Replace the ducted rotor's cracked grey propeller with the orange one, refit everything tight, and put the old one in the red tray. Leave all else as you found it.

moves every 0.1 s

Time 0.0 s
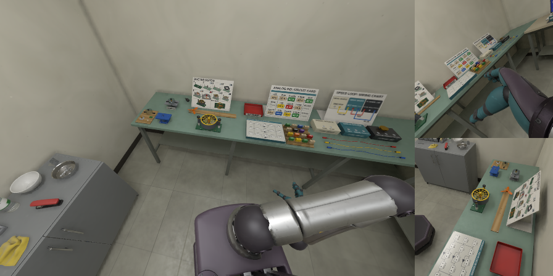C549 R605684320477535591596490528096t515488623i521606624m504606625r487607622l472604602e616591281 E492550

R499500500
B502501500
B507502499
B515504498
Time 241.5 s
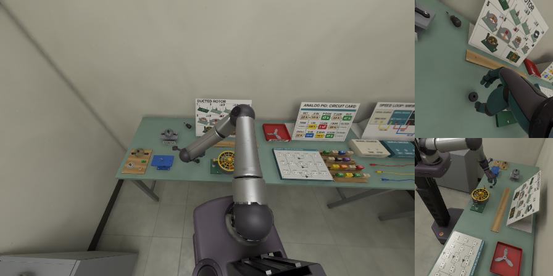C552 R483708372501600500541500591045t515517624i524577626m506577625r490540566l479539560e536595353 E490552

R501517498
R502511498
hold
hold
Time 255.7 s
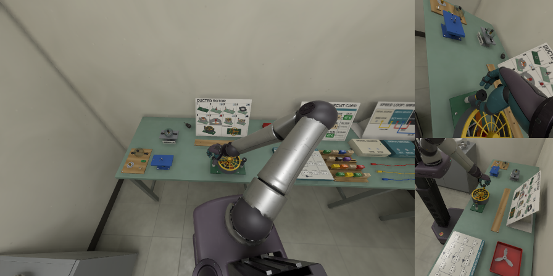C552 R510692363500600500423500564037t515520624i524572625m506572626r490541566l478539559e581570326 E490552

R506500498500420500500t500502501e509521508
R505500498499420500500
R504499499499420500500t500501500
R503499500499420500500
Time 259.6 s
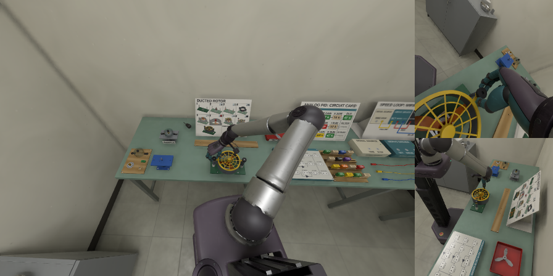C552 R511693362500600500402501479022t515527624i523564625m506563625r490541558l479541553e580578332 E490552

R500499499500581501500
R500499499500581501500r499501499l500501498
R500499499500581500500
R501500499500581500500e484492507
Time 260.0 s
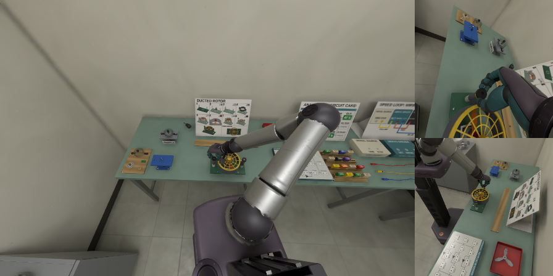C552 R510693363499600499420500560022t515526624i523563625m506562625r490542556l478542551e582571325 E490552

R501500499501581500500
R501500498501581499500e470513531
R501500498500581498500t503518495i500495498m500497498r500501499
R501500498500580498500e455527543
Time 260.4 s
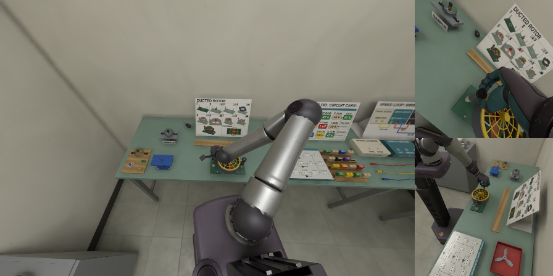C552 R511693363498600499494501600022t513526624i523562625m506563625r490543556l478542551e575573333 E490552

R501500498500580498500
R501499498500580498500e456535537
R500499498500580498500
R500499498500581498500e467538527
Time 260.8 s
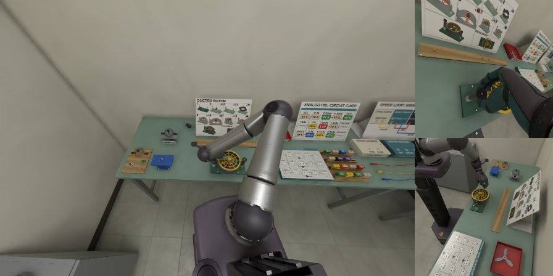C552 R512693363498600500564501577022t513526624i524563625m506563624r490543556l478542551e562582344 E490552

R500499498499581498500
R500499498499581499500t505518495m500495498
R500499498499580499500
R500499498499580499500e503530506
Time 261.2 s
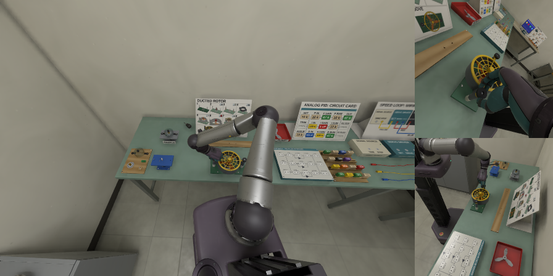C552 R512693362499600501600501492022t514527624i524564625m506564624r490543556l478542551e557593349 E490552

R500499499499581500500
R500499499499581500500
R500500499499581500500
R500500499499581500500e537520489
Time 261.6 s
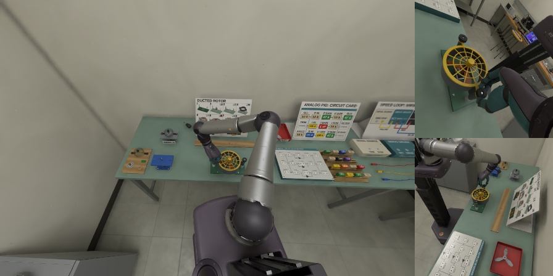C552 R511693362500600501559501419022t515527624i524564625m506564624r490543556l478542551e561600349 E490552

R500499499499581500500
R501499500499581500500
R501499500499581501500
R501500499500581501500
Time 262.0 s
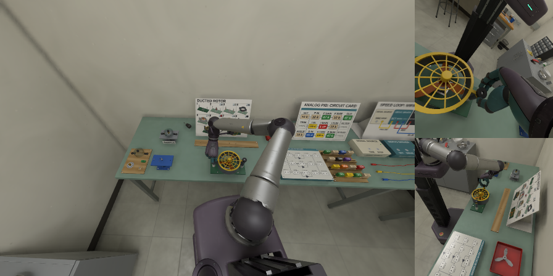C552 R511693362500600501478501403022t515528624i524564625m506564624r490543556l478542551e575604343 E490552

R501500499500581501500
R501499499500581501500
R501499499500582501500t505517495i498493498e549482452
R500499499500578501500
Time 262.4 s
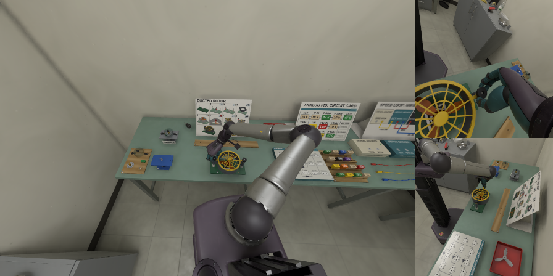C552 R511693362501600501412502453022t515528624i524564625m506564625r490543556l478542551e591600331 E490552

R500499499500558502500
R500499499500534502500
hold
hold
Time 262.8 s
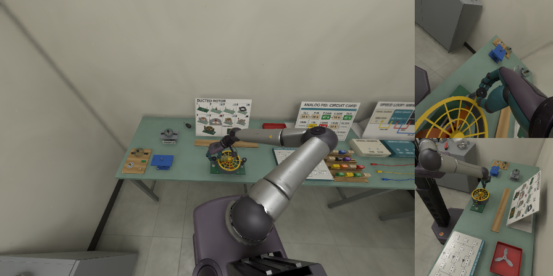C552 R511693362500600500400500491022t516528624i523565625m506564625r490543556l478542551e597595323 E490552

hold
hold
Rt502512497i499493498m500495499
R500499498500498500500t501504499i500498499m500498499
R500499498500488500500t500499500i500501500m500501500
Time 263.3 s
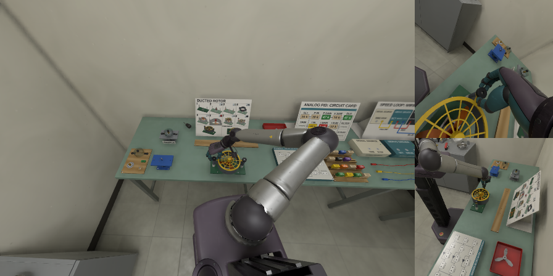C552 R511693362500600500400500491023t516527624i524566625m506565625r490543556l478542551e597594323 E490552

R500500499500475500500t500497500i500503500m500503500
R500500499500456500500t500495500i500504500m500505500
R500500499500440500500i500504500
R500499500500428500500t500498500
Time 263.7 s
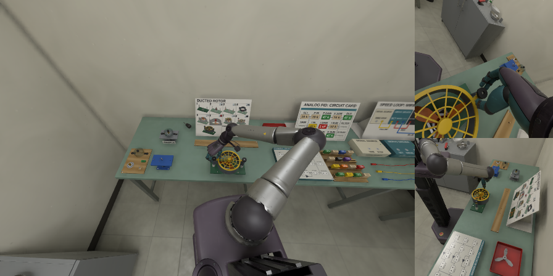C552 R511693362500600500411500455032t516523624i524570625m506569625r490543556l478542551e594601328 E490552

R500499500500423500500m500502500r500499504l500499503
R500499500500420500500i500501500
R500499499500420499500r500498507l501498506
R500499499499419499500l500500503
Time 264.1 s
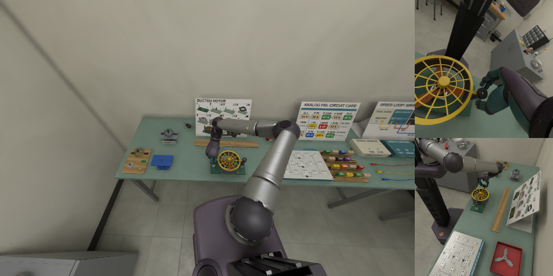C552 R512693362499600501483501401034t515522624i523571625m506571625r490541562l478540556e579605341 E490552

R499498499499419499500t500499500r500501503l501499505
R499498500500419499500r500500502l501499503
R500499500500420499500r500500502e456487516
R500499500500420498500
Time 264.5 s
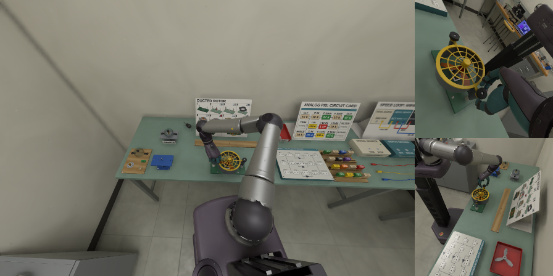C552 R512693362499600500563501423035t515522624i524572625m506571625r490541565l479539559e564602348 E490552

R500499500500419498500r500499501e473482506
R500498500501419499500
R500498500501419499500
R500498499501419499500e498472494
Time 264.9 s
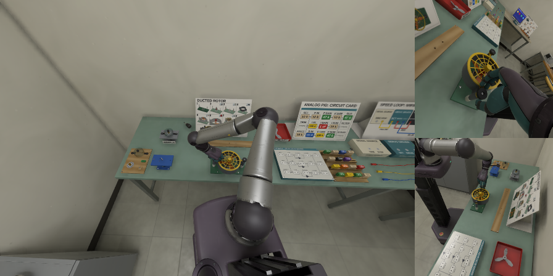C552 R512693362499600500600501497035t515522624i524572625m506571625r490540566l479539559e557595350 E490552

R500499499500419499500
R500499498500419499500
R500499498500420500500e525466479
R500499497500420500500
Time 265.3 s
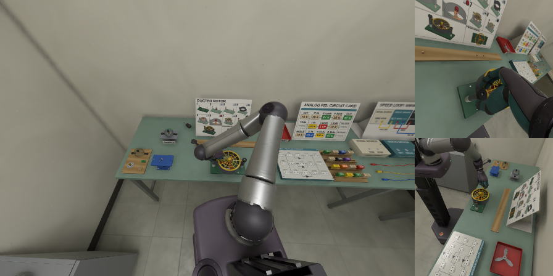C552 R512693363500600500567500574035t515522624i523572625m506571625r490540566l479539559e560586346 E490552

R500499497500420500500e542467466
R500499496501419500500
R500499496501419501500
R500499495500419501500e543474457
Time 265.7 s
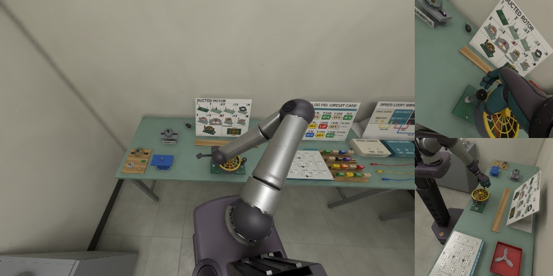C552 R511693364500600500488500599036t516521624i523572625m506571625r490540566l479539559e572575335 E490552

R501499495500419500500t499501500e537482462
R503499496500419500500
R504499496500419500500
R505499497500419500500
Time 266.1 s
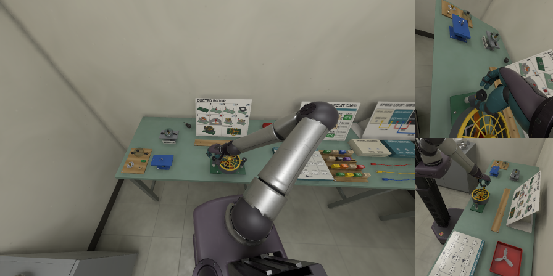C552 R510693363500600501417500556036t515521624i523572625m506571625r490540566l479539559e581570326 E490552

R506500497499419500500t499502500
R505500498499419500500e499527519
R505500498499420500500e487529528
R504499499499420500500
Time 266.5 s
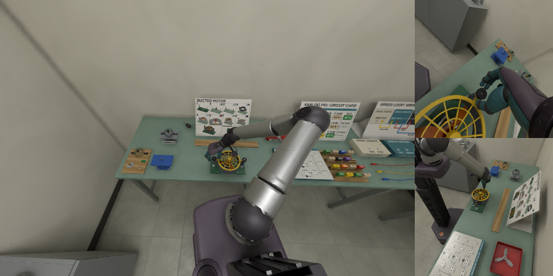C552 R511693362500600501404500473034t515522624i523572625m506571625r490540566l479539559e582577329 E490552

R503499499499420500500
R502498499499420499500
R501499499499420499500
R500498500499420498500
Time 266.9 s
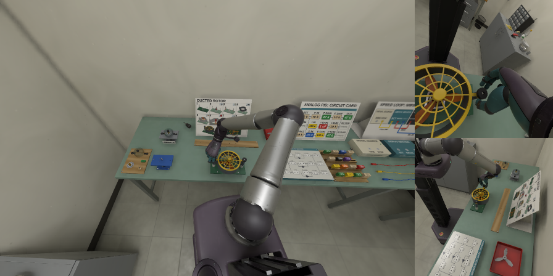C552 R511693362499600502457501410034t515522624i523572625m506571625r490540566l479539559e572585340 E490552

R500498500499423498500
R500498500499443498500
hold
R501499500499486499500
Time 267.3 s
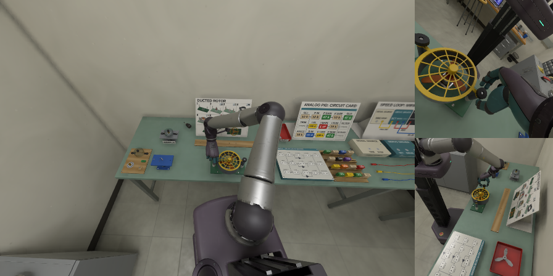C552 R512693362500600501514501401034t515522624i523572625m506571625r490540566l479539559e559586347 E490552

hold
hold
hold
R500499499t500504500i500495500m500496500
hold
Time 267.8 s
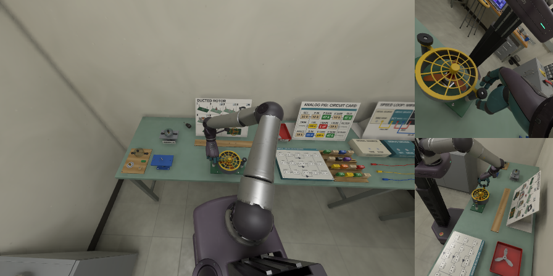C552 R512693362500600500517500401032t515523624i524570625m506570625r490540566l479539559e558587347 E490552

Rt500504500i500495500m500496500
Rt500504500i500495500m500496500
Rt500499500i500495500m500496500
R500499499500502500500i500500499m500498500
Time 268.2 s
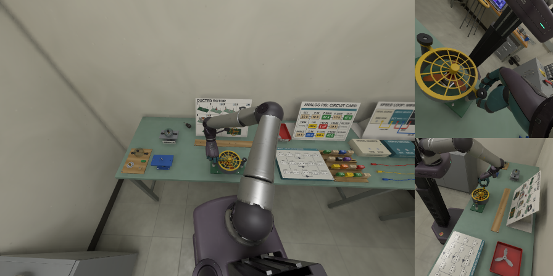C552 R511693362500600500517500401025t515526625i524565626m506566625r490540566l479539559e557587347 E490552

R500499499500511500500t501509498i499496499m500497499r500500499
R500499500500525500500t502519495i499492497m500493497r500500497l500500498
R501499499500544500500t502525492i498488496m500490495
R501499499500561500500i498488496r500500497l501500497
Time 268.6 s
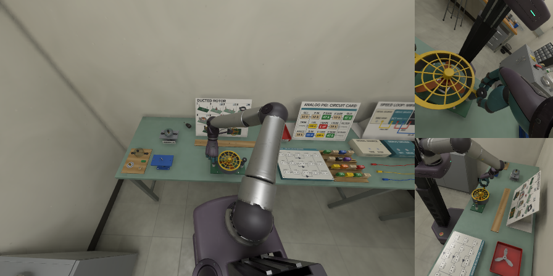C552 R511693362500600500488500401021t514528624i524564625m507564624r490540563l479539557e561586346 E490552

R501499498500573500500i498488497m499490496r500500497
R500499498500578500500t504523493l501501498
R500499498500581501500r500500497l500500498
R500499499500582501500l500500498
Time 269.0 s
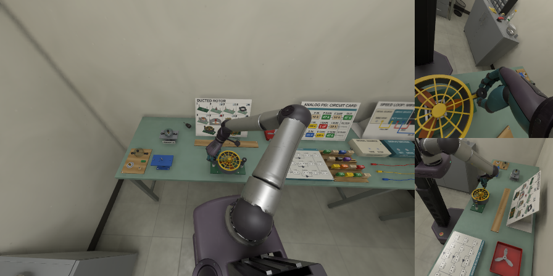C552 R511693362501600500419501441021t514528624i523564625m506563624r490540560l479539554e575582337 E490552

R500499499500582501500r500501497l500500498
R500499499500582501500
R500499499500582501500
R500499499500582500500t504524492m500492497r500501499l500501499
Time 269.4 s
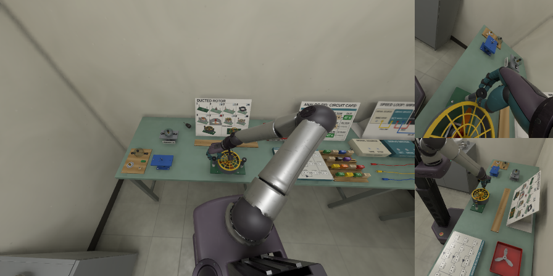C552 R510693362500600499403500523021t514527624i523563625m506563624r490541558l479540553e583574327 E490552

R500499499501582500500
R500499499501582500500e482492510
R500499499501582499500m500493497r499501499l500501499
R500499499501581499500e466514534
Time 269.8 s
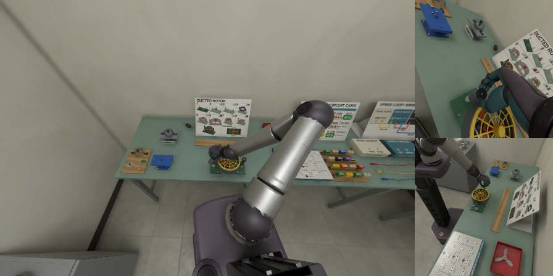C552 R510693363499600499456500590021t513526624i523562625m506562624r490542557l478541551e579571328 E490552

R500500499500581498500
R501500499500581498500e455529542
R501500498500581498500t507526492r500501499
R500499498500581498500e456536536
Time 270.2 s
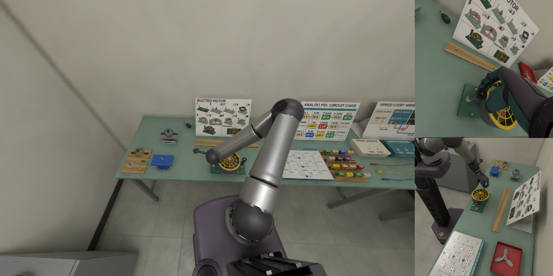C552 R511693363498600500540501592021t513527624i523562625m506562624r490543556l478542551e567578340 E490552

R500499498500581498500
R499499498500581498500
R499499499499581498500e477537520
R499500499499581499500
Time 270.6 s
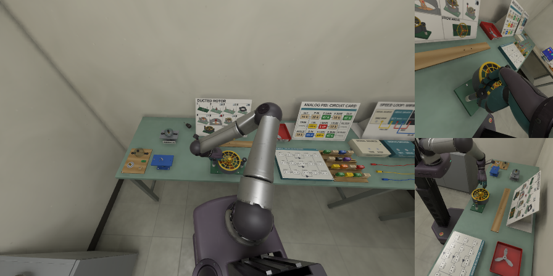C552 R512693363499600500596501529021t513527624i523563625m506563624r490543556l478542551e557588348 E490552

R500500499499582499500
R500500499500582500500
R500500499500582500500e515528501
R500500499499581500500
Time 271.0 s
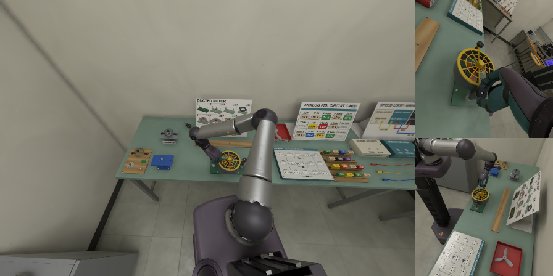C552 R512693362500600501589501455021t514528624i523564625m506563624r490543556l478542551e558597350 E490552

R500500499499581500500i498488495m500492497
R501500499499582500500
R501500500499582500500
R501500499500582501500e554512475
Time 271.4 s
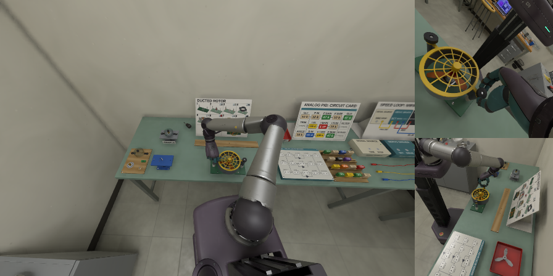C552 R511693362501600501514501401021t514528624i523564625m506563624r490543556l478542551e568602347 E490552

R501499499500582501500
R501499499500581501500
R500499499499573501500
R500499499499564501500
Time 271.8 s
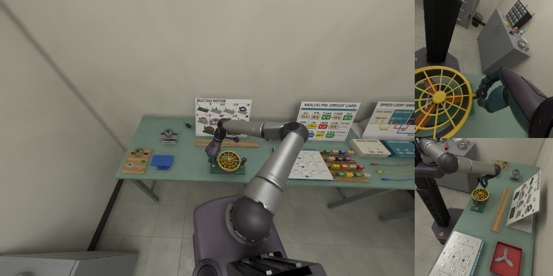C552 R511694362501600500437501423021t512528624i523564625m506564625r490543556l478542551e585603337 E490552

R500499499499556501500t509524492
R500499499500552501500
R500500499501551501500
R500500499501548501500
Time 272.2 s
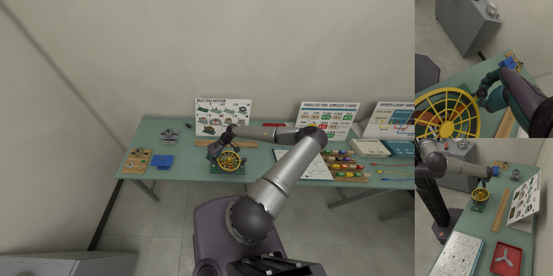C552 R511694362501600500408501461021t511529624i524563625m506565625r490543556l478542551e594599327 E490552

R500499499501536501500t512524492i498488497
hold
Rt514524492m499489496
hold
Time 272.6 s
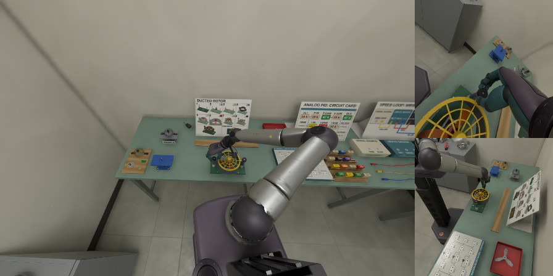C552 R511694362500600500400500491019t517530624i524562625m506566625r490543556l478542551e597594323 E490552

hold
Rt506522492i498490496m499488496
Rt504517495i498492498m499491497
Rt501506499i499497499m500497499
R499500501500498500500t500499500i500501500m500501500
R499500502500489500500t501497500i500503500m500503500
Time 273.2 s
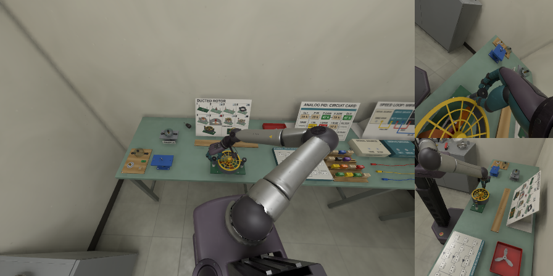C552 R511693362500600500400500490023t516528624i524563625m506567626r490543556l478542551e597594323 E490552

R499500501500477500500t501495500i500505500m500505500
R500500500500466500500t499494500i500508500m500506500r500498504l500500503
R500499500500460500500i500507500m500503500r500499504l500499503
R500499499500457500500t498498500i500504500r500498507l501498506
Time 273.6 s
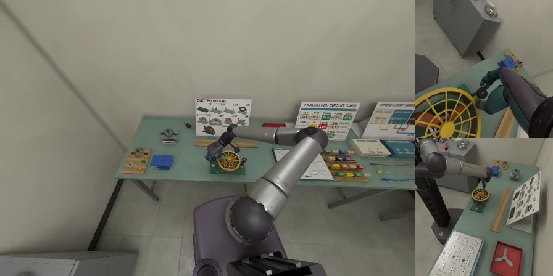C552 R511694362500600500409500457035t516522624i524572625m506573626r490541559l478541554e595599327 E490552

R500499499500457500500l501499503
R500499499500468500500r500500503l500500503
Rr500500502l500500502
Rr500500502
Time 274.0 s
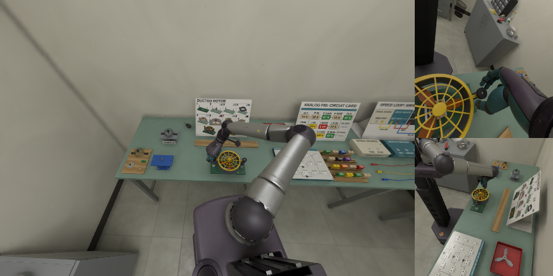C552 R511693362500600500428500431036t515522624i524572625m506572626r490540564l478540558e589603333 E490552

Rr500500502
Rl501500501
Rr500500501
Rt500505500i500495500m500495500l500499501
hold
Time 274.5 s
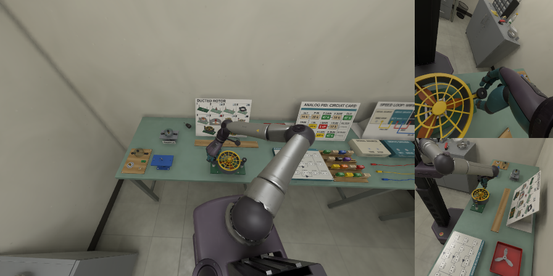C552 R511693362500600500429500430031t515524624i524569625m506570626r490540566l479539560e589603334 E490552

Rt500505500i500495500m501495500
Rt500504500i500495500m501494500
Rt500504500i500495500m500494500
Rt500499500i500498500m500500499
R500500499500501500500t501509498i499497499m499495498r500500499l501500499
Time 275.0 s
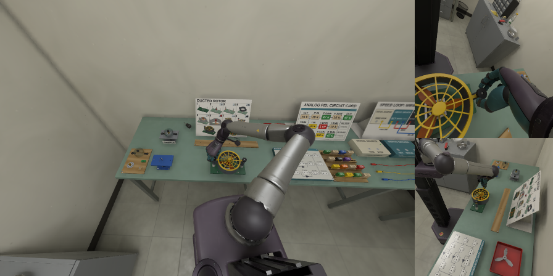C552 R511693362500600500429500430025t515526625i524565626m506566626r490540566l478539560e589603334 E490552

R500500499500511500500t502519494i498493498m499491496r500500497l501500497
R500500499500522500500t502522493i498491497m499489496
R500499499500530500500t501518494i499492497m500491496r500500497l501500497
R499499499501533500500t503520494i499491497m500489496r500500497l501501497
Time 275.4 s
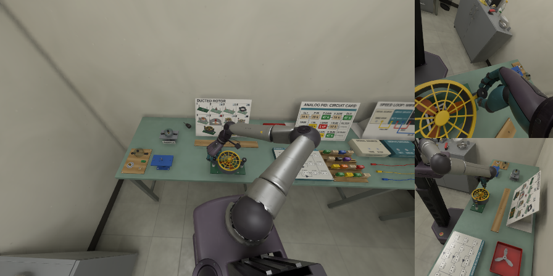C552 R511694362500600500416500446021t512529624i524564625m506565625r490540562l479539556e591602331 E490552

R499499499501532500500t505522493i498490497m500488495r500500497
R499499499501528500500t507523492r500500497l500500498
R500499499500520500500t509523492r500501497l500500498
Ri498490497l500500498
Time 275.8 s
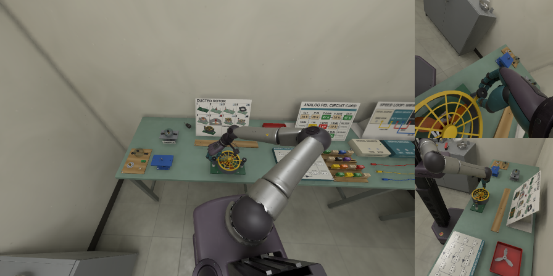C552 R511694362500600500404500472020t510529623i524563625m506564625r490541559l479540553e595598326 E490552

hold
Rt512523493r500501498l500501499
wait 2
Rt513523492r499501499l500501499
hold
R499498498t514523492i497489497r500501499
hold
